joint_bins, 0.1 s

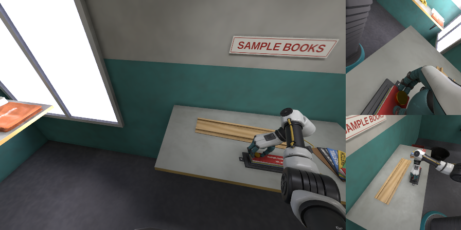R joints 53 23 43 50 -108 -101, 535 -358 62, 0 -1 -100, -4 100 -1, 30, tips 15 24 124, 24 69 125, 7 69 125, -10 40 66, -22 39 59. Torso joints 409. Base. Camera 81 7 662, 76 11 -64, 14 -99 0

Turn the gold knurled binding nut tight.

128 128 127 128 128 128 81 128 128 128 128 128 128 127 128 128 128 128 128 128 128 128 128 128 128 128
